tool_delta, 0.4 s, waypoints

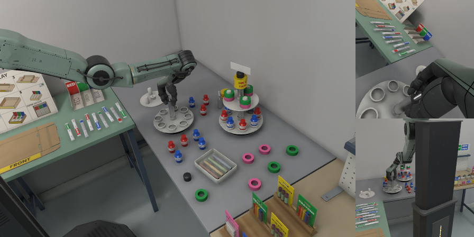R -145 752 1086, 0 100 0, -73 0 68, 19, tips 20 35 149, 31 73 151, 8 73 151, -13 48 80. Base. Camera 893, -9 62 78, 99 14 0

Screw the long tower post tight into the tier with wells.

R500501501500500511483t501516496i499494497m499496498r500500496 B500500500
